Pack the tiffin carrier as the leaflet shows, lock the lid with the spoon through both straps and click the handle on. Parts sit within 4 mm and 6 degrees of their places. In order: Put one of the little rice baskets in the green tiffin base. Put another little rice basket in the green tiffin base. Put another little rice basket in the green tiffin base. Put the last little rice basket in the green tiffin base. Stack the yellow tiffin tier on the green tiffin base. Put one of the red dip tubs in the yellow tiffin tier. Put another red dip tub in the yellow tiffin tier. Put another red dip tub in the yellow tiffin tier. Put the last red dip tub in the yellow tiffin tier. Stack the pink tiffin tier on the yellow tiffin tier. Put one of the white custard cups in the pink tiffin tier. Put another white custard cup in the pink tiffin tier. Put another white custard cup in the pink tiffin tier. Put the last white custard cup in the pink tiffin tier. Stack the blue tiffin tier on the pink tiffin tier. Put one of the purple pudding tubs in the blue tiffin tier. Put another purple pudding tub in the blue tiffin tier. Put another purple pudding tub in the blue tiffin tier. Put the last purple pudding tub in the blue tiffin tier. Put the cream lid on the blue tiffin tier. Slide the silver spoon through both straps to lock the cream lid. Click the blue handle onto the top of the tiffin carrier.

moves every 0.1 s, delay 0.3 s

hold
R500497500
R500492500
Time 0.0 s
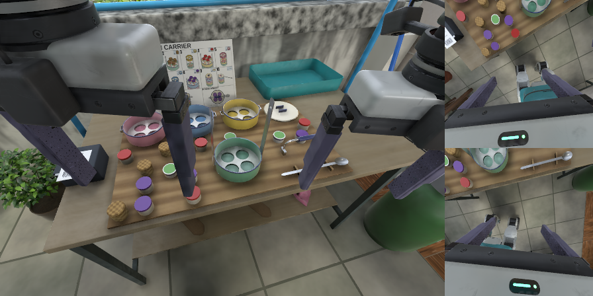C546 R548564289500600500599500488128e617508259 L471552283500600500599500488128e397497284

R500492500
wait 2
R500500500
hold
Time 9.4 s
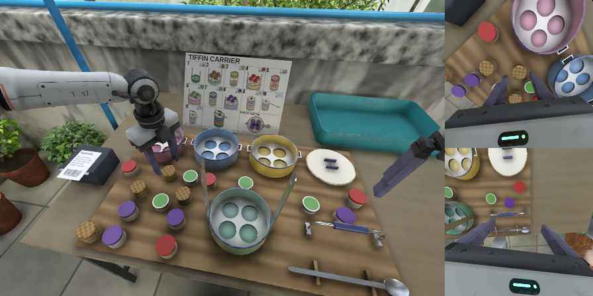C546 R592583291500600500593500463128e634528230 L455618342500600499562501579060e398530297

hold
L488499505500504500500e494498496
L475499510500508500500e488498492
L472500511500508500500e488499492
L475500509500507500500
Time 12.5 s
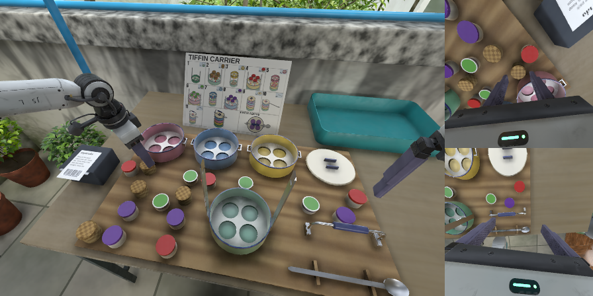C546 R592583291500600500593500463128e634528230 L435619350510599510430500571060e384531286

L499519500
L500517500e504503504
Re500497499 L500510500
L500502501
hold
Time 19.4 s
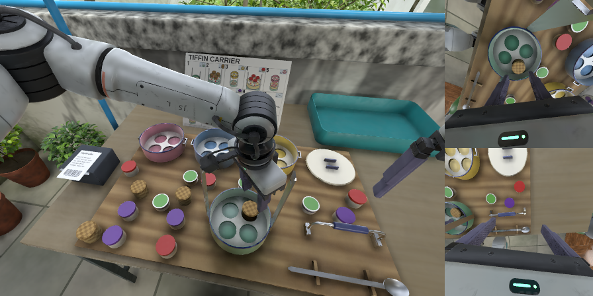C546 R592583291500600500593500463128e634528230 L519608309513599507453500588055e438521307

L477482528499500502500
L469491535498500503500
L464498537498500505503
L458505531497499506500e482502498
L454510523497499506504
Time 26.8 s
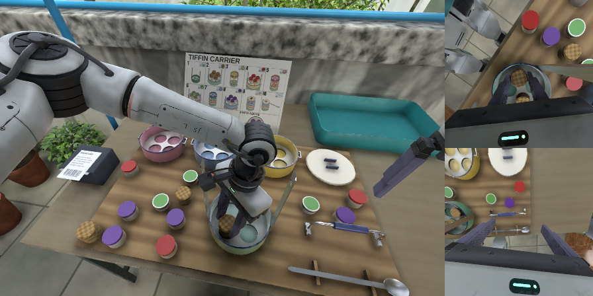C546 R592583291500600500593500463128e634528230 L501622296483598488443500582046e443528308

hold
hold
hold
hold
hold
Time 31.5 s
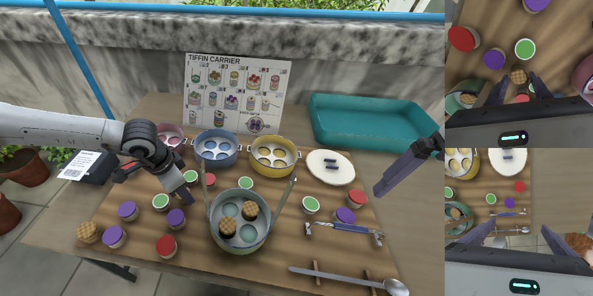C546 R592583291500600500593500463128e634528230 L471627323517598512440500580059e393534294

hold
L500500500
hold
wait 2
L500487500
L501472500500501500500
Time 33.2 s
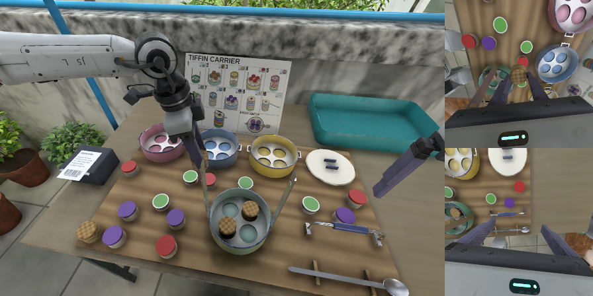C546 R592583291500600500593500463128e634528230 L488593330520598499499501600046e403521299

L529497454500534499500e524499506
L525500452500534499500
L524505452500530500500
L522508454499525500500
L517512465499514500500
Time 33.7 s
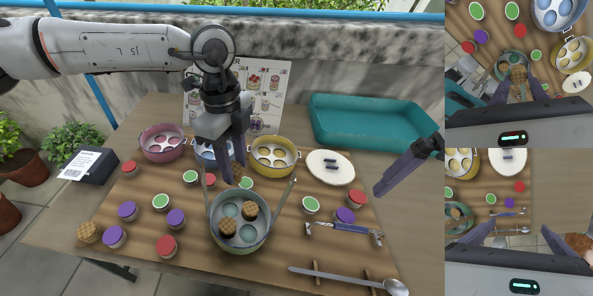C546 R592583291500600500593500463128e634528230 L508590312516598488561500579046e422520305

L510515479
L505511490500501499500
hold
hold
hold
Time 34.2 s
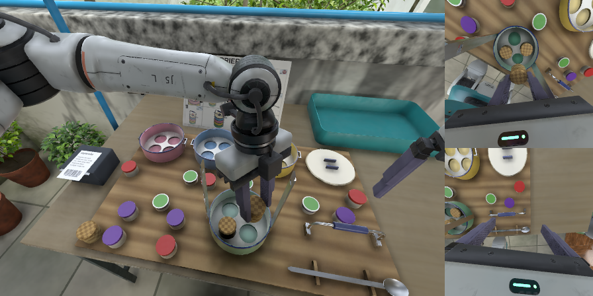C546 R592583291500600500593500463128e634528230 L517595293512598483582500558046e434523307

hold
L500510500
L500521500
L500531500
L500537500e502517502
L500541500e504517501
Re500500500 L500540500
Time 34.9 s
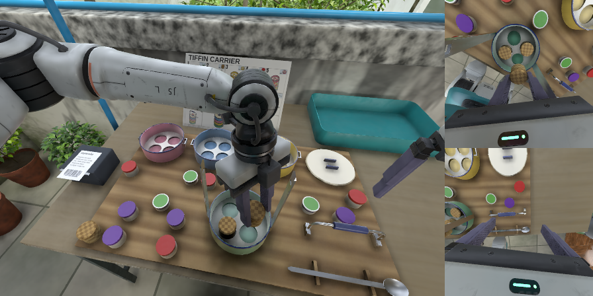C546 R592583291500600500593500463128e634528230 L517600293512598483582500557046e434526308

L500531500
L500521500
L499516500
L500510500500500500510
L500505500500500500509
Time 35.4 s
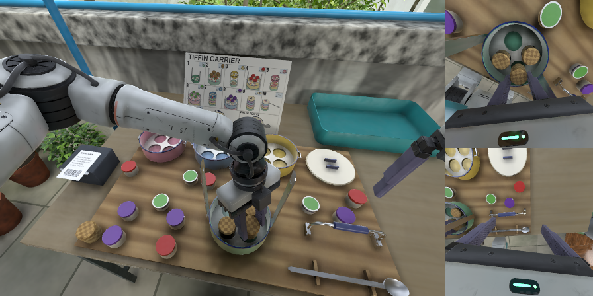C546 R592583291500600500593500463128e634528230 L517620293512598483582500557046e436534308

hold
hold
hold
L500500500
hold
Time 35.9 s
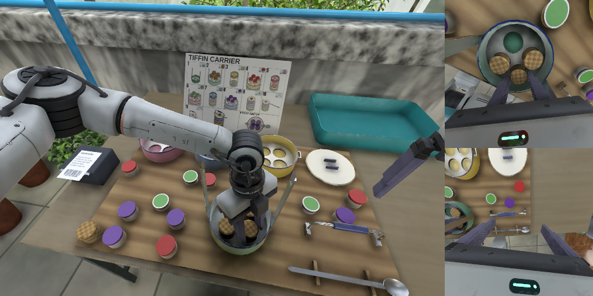C546 R592583291500600500593500463128e634528230 L517625293512598483582500557055e437537308

hold
L500489500
L500477500
L500469500
L500465500
L500464500
L500464500
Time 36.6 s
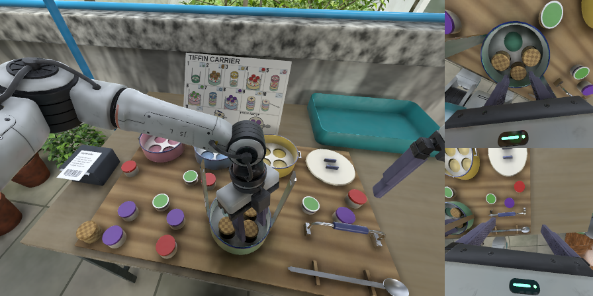C546 R592583291500600500593500463128e634528230 L517619293512598483582500557055e436535308

L500463500
L498462499
L488462496
L476464492
L464475488
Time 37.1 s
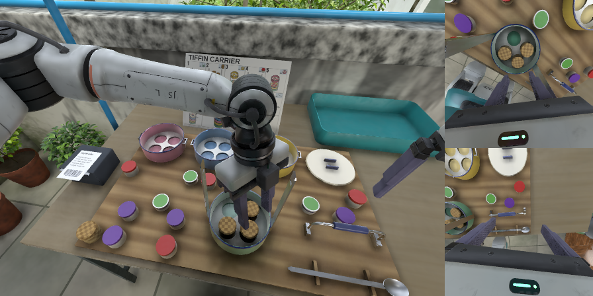C546 R592583291500600500593500463128e634528230 L517599293512598483582499557055e434525308

L455488486
L450498487
L449505490499500501503e451504483
L449510494e451508479
L449513498e451512475
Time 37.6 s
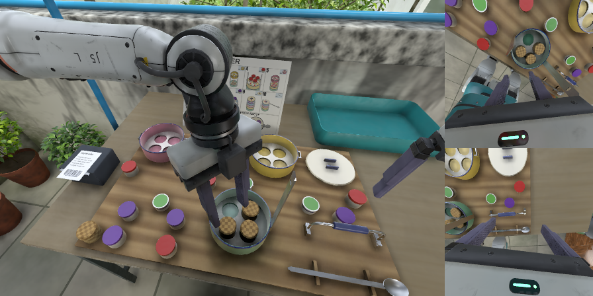C546 R592583291500600500593500463128e634528230 L499585288513598484582499557055e418518304

L449515500500500501500e455515472
L450516502501500502500e457513469
L450517505504499504500
L449517506507499506500
L449517507508500507500
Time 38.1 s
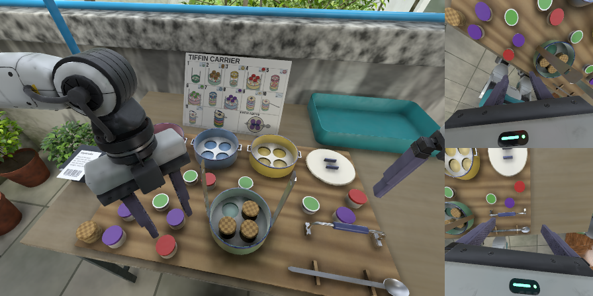C546 R592583291500600500593500463128e634528230 L471591286512598484582499558058e391523291

L450518509509500508500
L450519510509499508500
L450519509509499508500
L450520509509499507500
L450521510509499507500
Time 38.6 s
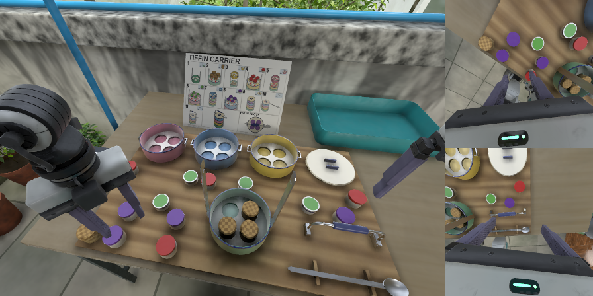C546 R592583291500600500593500463128e634528230 L444601290502600498581499558058e372530271

L452522509508499507500
L456523508507499506500
L467523506505500504500
L480520504
L491511502501500501500
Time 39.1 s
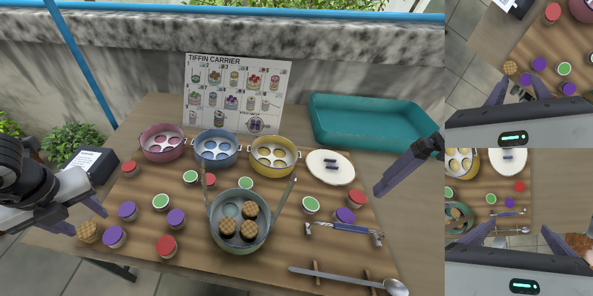C546 R592583291500600500593500463128e634528230 L417612295491599513580500560058e362536246

hold
hold
hold
L500500501
hold
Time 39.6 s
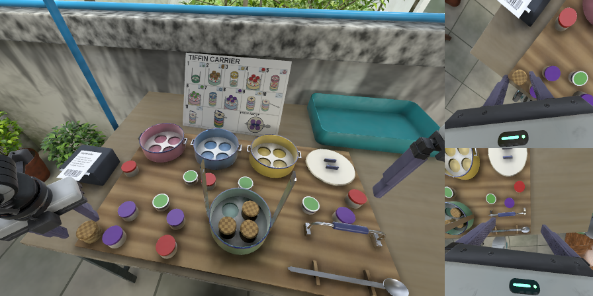C546 R592583291500600500593500463128e634528230 L409619296488598516580500560058e361537238

L500504500
L500512500
L500517501
L500518501
L501513500
L500506499
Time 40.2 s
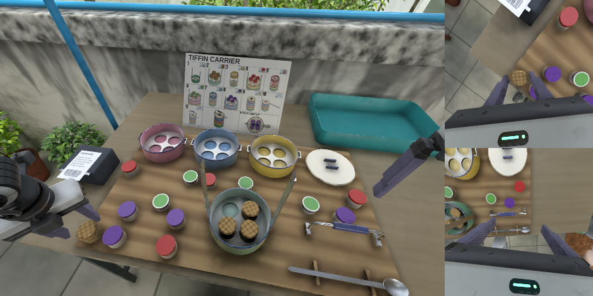C546 R592583291500600500593500463128e634528230 L409622296488598516580500560058e361537239

hold
L500500500
L500500500500500500484
hold
hold
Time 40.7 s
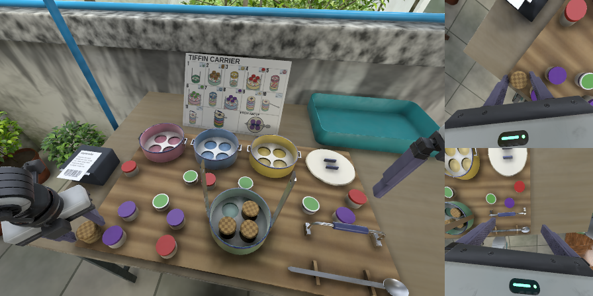C546 R592583291500600500593500463128e634528230 L409627296488598516580500560058e361538241

hold
hold
hold
L500500500500500500496
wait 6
L500487500
L502473501
L509462505
L517456511
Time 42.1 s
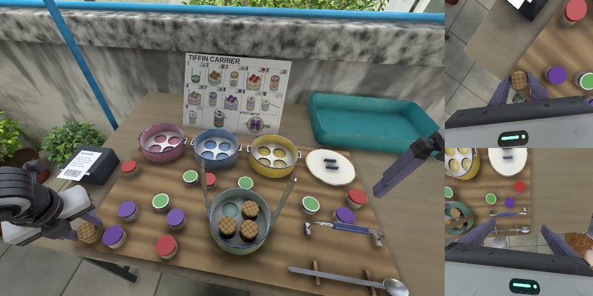C546 R592583291500600500593500463128e634528230 L409627296488598516580500560046e361538241

L527460518
Re499500500 L535468522e513488553
L540475525
L542479528
L545485528500501500500
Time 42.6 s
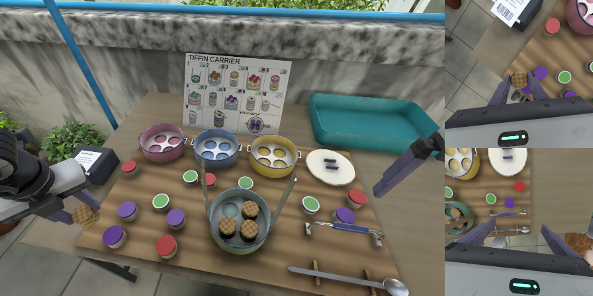C546 R592583291500600500593500463128e634528230 L416608301488598516580500560046e362536248

L545488528
L545491528
L546493528
L546493528
L546493528501501499500e542491530
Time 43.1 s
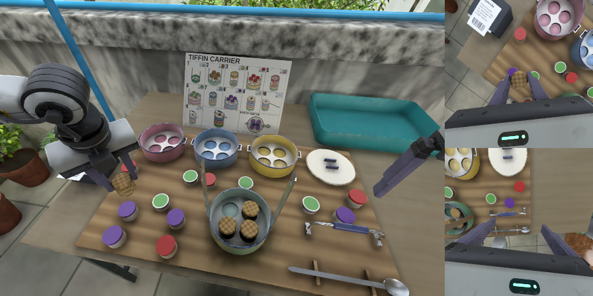C546 R592583291500600500593500463128e634527230 L440597315487598516580501559046e378527279

L547494527e543492526
L547494525e545495523
L549494522e548496520
L550494519
L551494510501501499500
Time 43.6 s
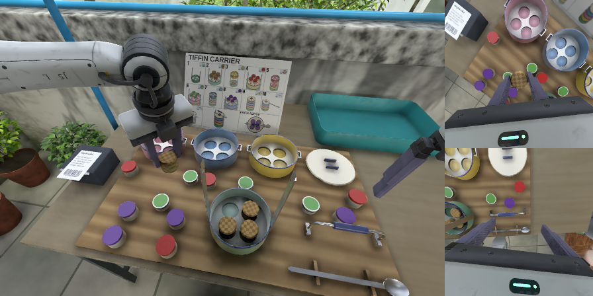C546 R592583291500600500593500463128e634527230 L465593330487598516581501559046e402523298

L549494499
L539496480
L528498463501501500500
L519502453
L513507452
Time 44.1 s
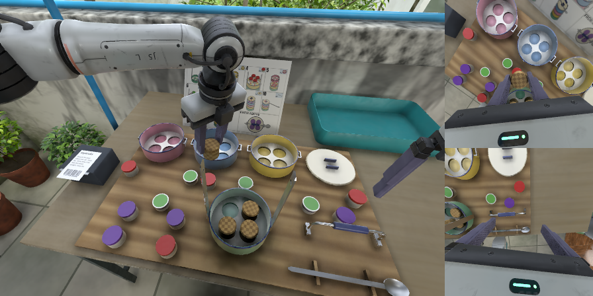C546 R592583291500600500593500463128e634527230 L493590337487598516581501559046e428521306

L508513463
L505516477
L502512490
hold
hold
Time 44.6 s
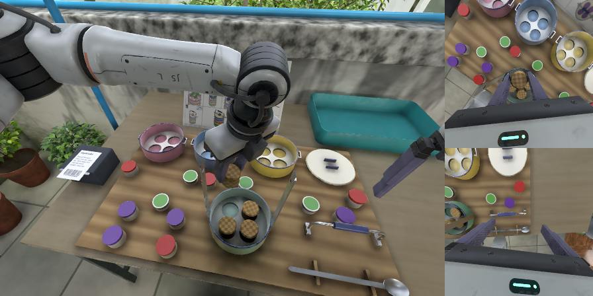C546 R592583291500600500593500463128e634527230 L503592316488598518582500558046e436521307

hold
L500509500
L500521500
L500531499
L500538500
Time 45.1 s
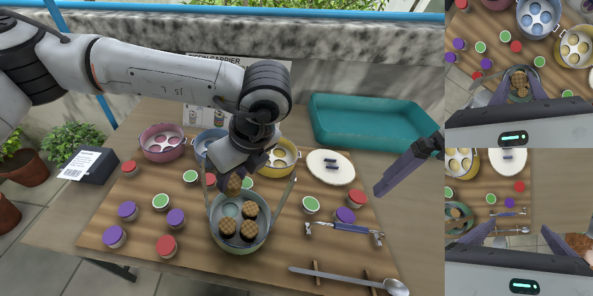C546 R592583291500600500593500463128e634527230 L504596312488598517582500558046e437522307

L500541500
L500539500
L501531500
L500522500
L500515500
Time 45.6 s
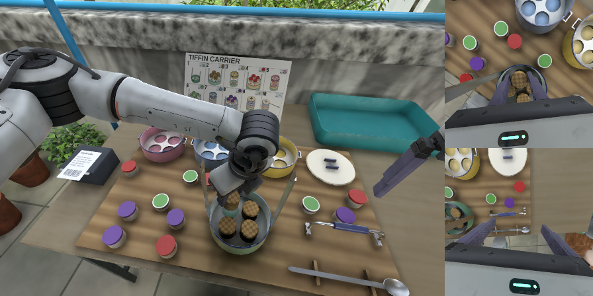C546 R592583291500600500593500463128e634527230 L503615312487598517582501558046e439532308

L500510499500500499510
L500505500500500499509
L500502500500500500500
L500500500
hold
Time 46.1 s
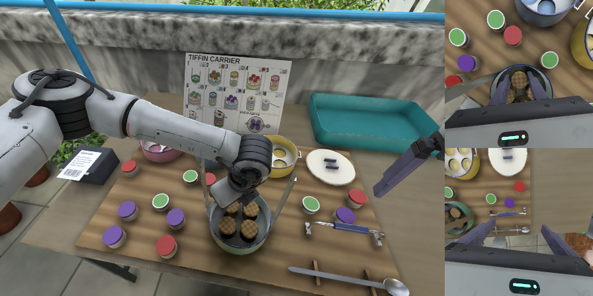C546 R592583291500600500593500463128e634527230 L504625312488598517581500558046e440538308

hold
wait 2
L500488500
R499501501 L500475500
R492505508500501500500 L500467500
R484510516500503500491 L500464500
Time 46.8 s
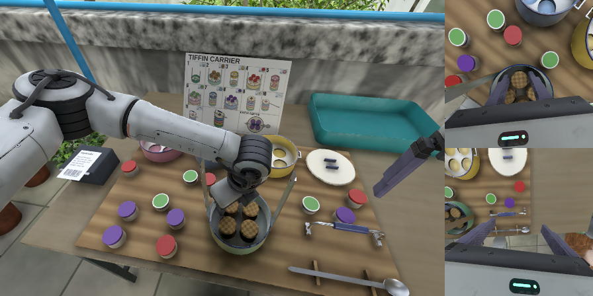C546 R592583291500600500593500463128e634527230 L504625312488598517582500558055e440538308

R478513521500508500500 L500462501e499475498
R477514522500513500471 L500461501e497477498
R479513521501516500500 L501461502e499479497
R480512519501518500474 L503463507
R481512518500518501500 L510467521499500500500
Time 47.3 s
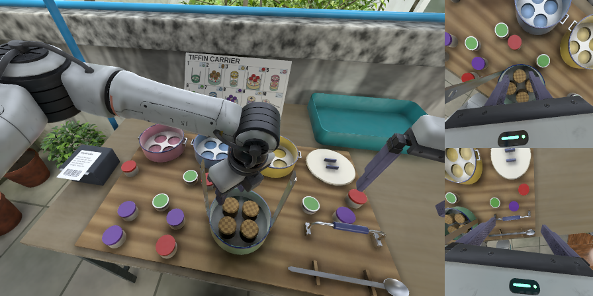C546 R586587297500600500591500458127e632526238 L504607312488598517582500558055e438528308

R482511519501518501480 L515472533
R482511519501518500500 L507481532498500499500
R481511518501517500480 L492488525498500498500
R481511518500517500500 L471493516498500498500
R481511518500518500488e485497521 L456495507498500498500
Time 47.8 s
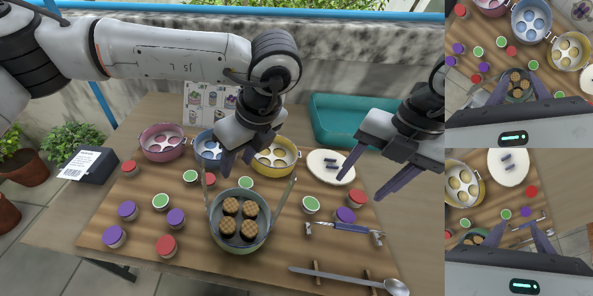C546 R575593308500600500572500430059e626525253 L507588321488598516582500558055e440519307

R481511518501518500500e485499520 L448496500497500497500
R481511518501517500500e485502519 L446497496497500497500
R481512518501517501500 L446499494496500498500
R482511518501518501500 L446500494496500499500
R482511518500518500500 L446500493496500499500
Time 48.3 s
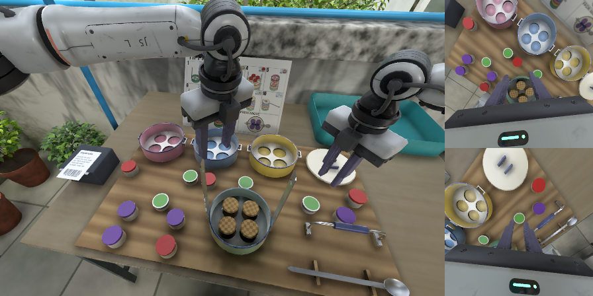C546 R565600318501600499544499410027e617525265 L491584328493599511582500558055e422519305

R481511518500517500500 L446499491496500498500
R481511518501517500500 L446499491496500498500
R481512519501517500500 L447500491496500499500
R479513521501517500500 L447500491497500499500e464505465
R477514522501515500500 L448500491498500499500
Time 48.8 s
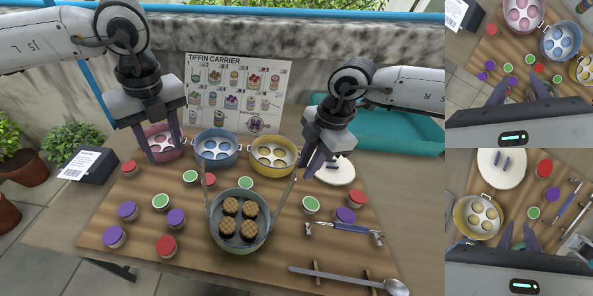C546 R555606328500600499512499401027e607527276 L461583324498600505582499558055e393523293

R479513521501509500500 L457500492
R483511517 L469500494
R491506510501501500500 L484500498
R497502503
hold
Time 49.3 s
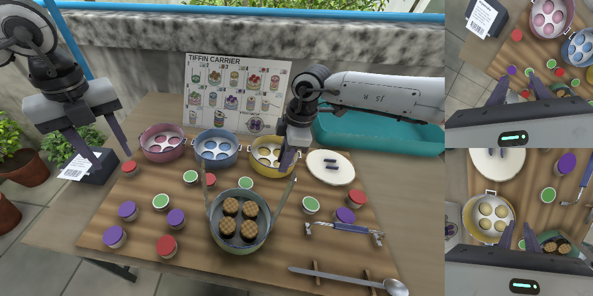C546 R543614339500600499484499401027e594532286 L434583320501600501582499557055e374528274

hold
R500506500
R500513500
R501517500
R501518500
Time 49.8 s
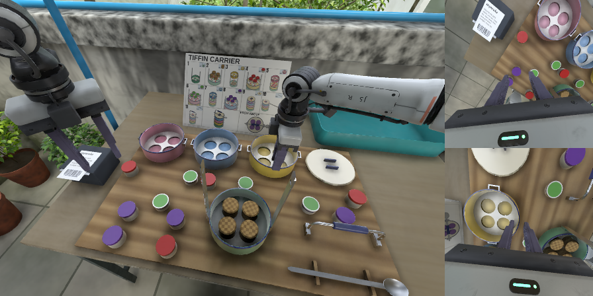C546 R541615342500600500483500401027e590533287 L429583319500600500582500557055e372528271

R500517500
R500513500
R500507500
R500502500
hold
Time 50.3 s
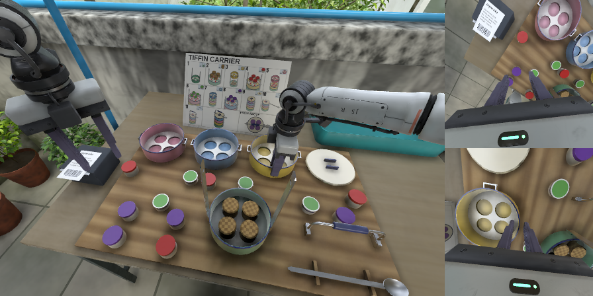C546 R541624342500600500483500401027e589537288 L429583319500600500582500557055e372528271

R500500500500500501474
R500500500
hold
hold
hold
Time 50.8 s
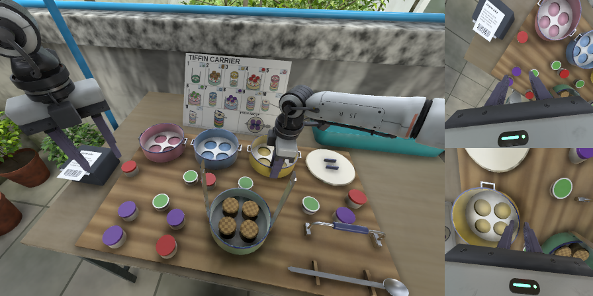C546 R541626342500600500483500401027e590538288 L429583319500600500582500557055e372528271

hold
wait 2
R500489500
R499477500
R495464497
R491456492
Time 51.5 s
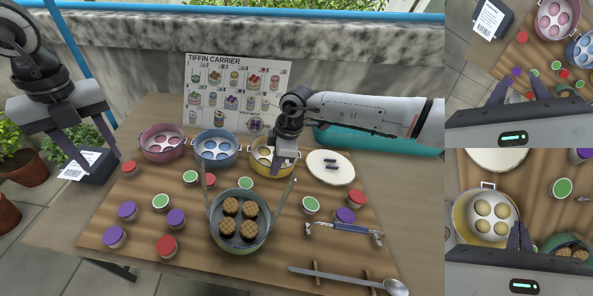C546 R541625341499600500483500401004e590538287 L429583319500600500582500557055e372528271

R486452488e500472498
R483452486
R481453484
R480453483
R479454482
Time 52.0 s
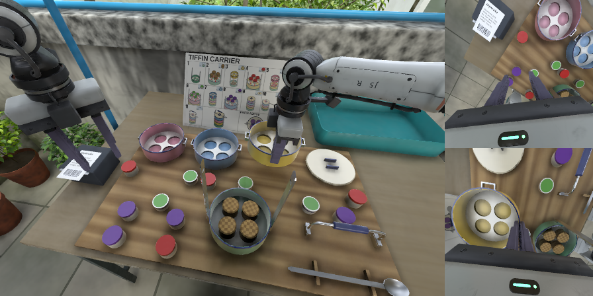C546 R536603337499600500483500401004e591528286 L429583319500600500582500558055e372528271

R479454482
R479455481
R479456479
R479457476
R480459473e490474493
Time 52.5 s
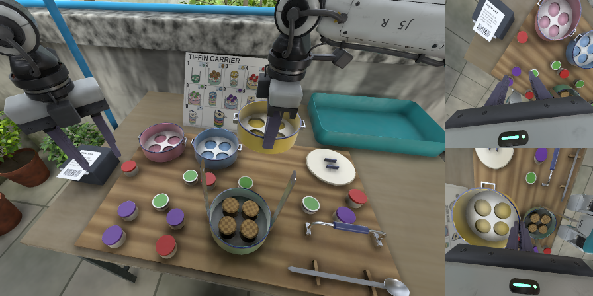C546 R525578328500600500483500401004e588515285 L429583319500600500582500558055e372528271

R481463468
R482468463
R484478457
R487488452
R490498450
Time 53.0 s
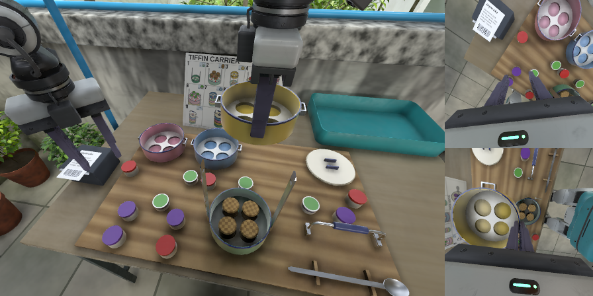C546 R514556312500600500483500401004e582502282 L429583319500600500582500557055e372528271

R492506451e503490492
R494513464
R496516479
R498511491
hold
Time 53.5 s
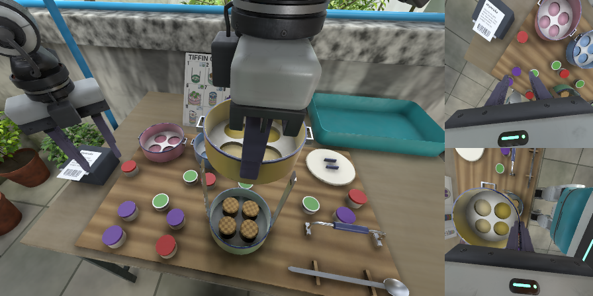C546 R508554287500600500483500401004e582494278 L429583319500600500582500558055e372528271

hold
hold
R500505500
R500511500
R499516501502500500500
R499520501
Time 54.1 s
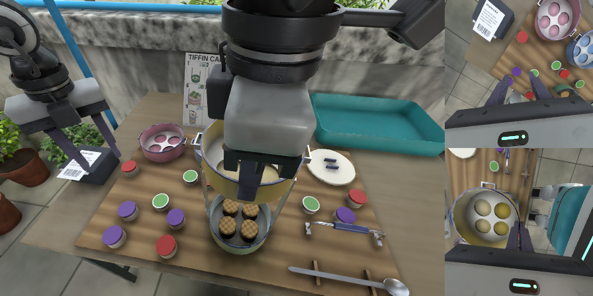C546 R507558283499600499483499401004e582495278 L429583319500600500582500558055e372528271

R500522500
R500520500
R500516500
R500512500
R500508500
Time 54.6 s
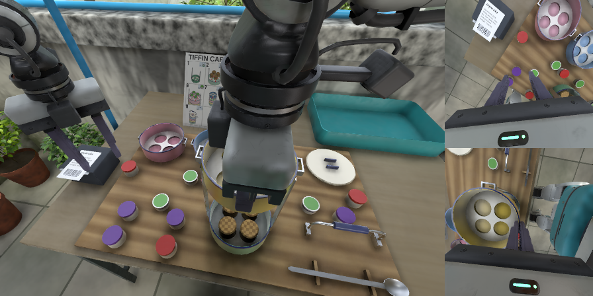C546 R507567283500600501483500401004e582498280 L429583319500600500582500557055e372528271

R500507500
hold
hold
hold
R500509500
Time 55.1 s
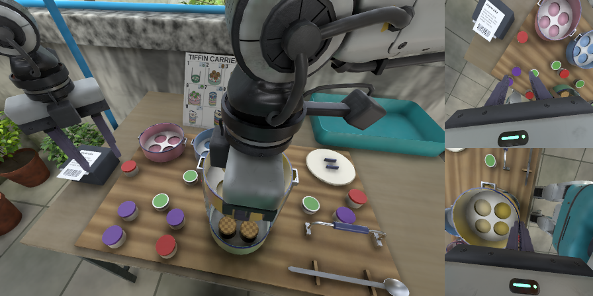C546 R507574283499600501483501401004e582501282 L429583319500600500582500557055e372528271

R500520500
R500529500e498510506
R500534501e497512507
R500537500e496515508
R500537500e495517508
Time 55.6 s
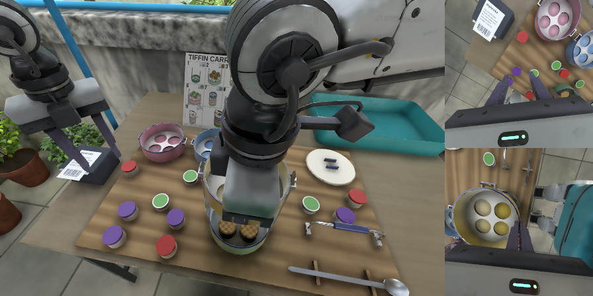C546 R507579283499600501483501401004e582504283 L429583319500600500582500557055e372528271

R500537500e495517508
R500536500e494516507
R500530500e495515506
R500523500e496511504
R500515500
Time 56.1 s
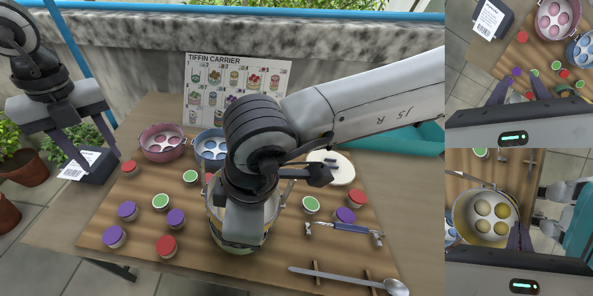C546 R507600283500600500483500401004e579513288 L429583319500600500582500557055e372528271

R500509500500499500519
R500504501
hold
hold
hold
